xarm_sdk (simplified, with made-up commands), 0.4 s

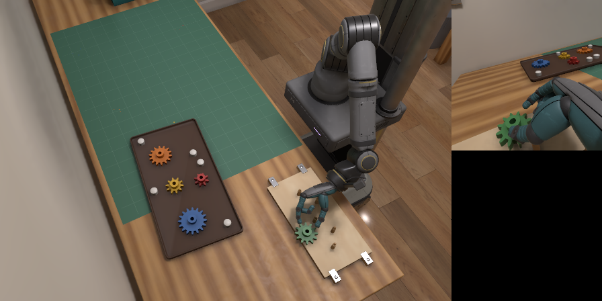R 411 392 51, 52 63 -58, 77 -64 0, 21, tips 13 16 104, 13 62 106, 6 37 62. Base. Camera 784 670 1010, -24 -50 -83, -89 45 -1
arm.set_servo_cartesian([410.9, 392.1, 50.7, -179.9, -54.7, 50.1])
arm.set_gripper_position(220)
arm.move_thumb(12.5, 16.3, 104.5)
arm.move_index(12.9, 62.4, 105.5)
arm.move_middle(5.6, 37.0, 62.0)
base.move(0.0, 0.0, 0.0)

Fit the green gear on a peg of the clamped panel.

arm.set_servo_cartesian([421.4, 404.5, 34.2, -179.9, -54.8, 50.1])
arm.move_thumb(12.7, 15.6, 104.6)
arm.move_index(12.8, 62.1, 105.5)
arm.move_middle(5.6, 37.0, 62.1)
